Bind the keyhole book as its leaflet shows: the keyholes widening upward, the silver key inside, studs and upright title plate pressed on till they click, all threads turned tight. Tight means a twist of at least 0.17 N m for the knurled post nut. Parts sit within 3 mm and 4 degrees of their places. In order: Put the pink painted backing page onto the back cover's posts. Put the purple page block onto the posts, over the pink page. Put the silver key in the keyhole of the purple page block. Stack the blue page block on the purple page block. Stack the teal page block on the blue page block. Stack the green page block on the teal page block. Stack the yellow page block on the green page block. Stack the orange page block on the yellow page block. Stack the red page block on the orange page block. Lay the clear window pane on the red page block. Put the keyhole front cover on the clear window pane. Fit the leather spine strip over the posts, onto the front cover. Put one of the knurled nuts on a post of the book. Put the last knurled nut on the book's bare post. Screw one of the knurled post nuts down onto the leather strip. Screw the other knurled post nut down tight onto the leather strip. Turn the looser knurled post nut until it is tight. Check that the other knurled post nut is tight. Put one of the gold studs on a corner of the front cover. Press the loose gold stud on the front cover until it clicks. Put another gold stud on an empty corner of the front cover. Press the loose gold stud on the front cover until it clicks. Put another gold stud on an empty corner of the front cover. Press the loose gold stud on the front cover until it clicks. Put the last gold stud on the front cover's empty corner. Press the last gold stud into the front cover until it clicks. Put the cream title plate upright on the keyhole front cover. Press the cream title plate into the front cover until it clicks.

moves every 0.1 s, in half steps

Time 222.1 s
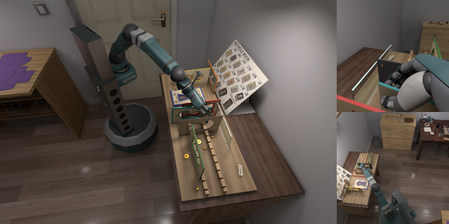C550 R549666389564577505510498401016t515532624i524562625m506562625e449605474

hold
Rt500504500i500496500m501496500
hold
Ri500496500m500496500
Rt500503500i500496500m500495500
Rt500503500i500496500m500495500
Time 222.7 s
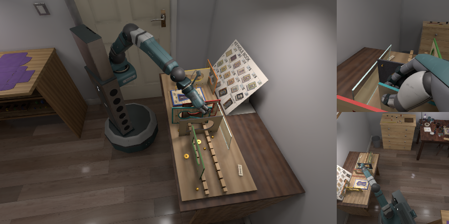C550 R549666389564577505510498401006t515536624i524557625m506557625e449605475

Rt500503500i500495500m500495500
Rt500499500i500495500m500495500
Rt500506498i499498499m499498499
Rt501514495i498496498m499496497
Rt502521492i498494496m499494495
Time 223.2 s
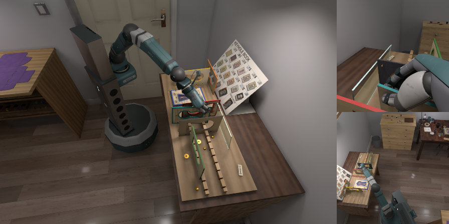C550 R549666389564577505510498401001t515537624i524554625m506553625e449605475

Rt502518493
Ri498491497m500492496
Ri498490497
hold
hold
